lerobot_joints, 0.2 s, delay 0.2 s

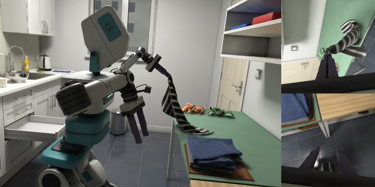R joints 123 65 -97 140 -82 89 -86, 356 -227 979, 34 1 -94, -30 -95 -11, 61. L joints 109 95 -63 118 77 -87 -41, 439 510 1167, 79 23 -57, -46 -40 -79, 3. Torso joints 285. Base. Camera 442 -1119 1353, -11 97 -20, 99 13 7
{"right_j1.pos": 123.5, "right_j2.pos": 64.8, "right_j3.pos": -96.5, "right_j4.pos": 140.2, "right_j5.pos": -81.8, "right_j6.pos": 88.9, "right_j7.pos": -86.2, "right_grip.pos": 47, "left_j1.pos": 109.1, "left_j2.pos": 95.5, "left_j3.pos": -62.8, "left_j4.pos": 118.3, "left_j5.pos": 77.0, "left_j6.pos": -87.3, "left_j7.pos": -40.8, "left_grip.pos": 2, "t1.pos": 285.4, "forward.pos": 0.0, "left.pos": 0.0, "turn_left.pos": 0.0}

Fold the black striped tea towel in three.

{"right_j1.pos": 123.4, "right_j2.pos": 64.7, "right_j3.pos": -96.6, "right_j4.pos": 140.1, "right_j5.pos": -81.9, "right_j6.pos": 88.9, "right_j7.pos": -86.2, "right_grip.pos": 47, "left_j1.pos": 109.0, "left_j2.pos": 95.4, "left_j3.pos": -62.9, "left_j4.pos": 118.3, "left_j5.pos": 76.9, "left_j6.pos": -87.2, "left_j7.pos": -40.8, "left_grip.pos": 0, "t1.pos": 285.5, "forward.pos": -66.5, "left.pos": 0.0, "turn_left.pos": 0.0}
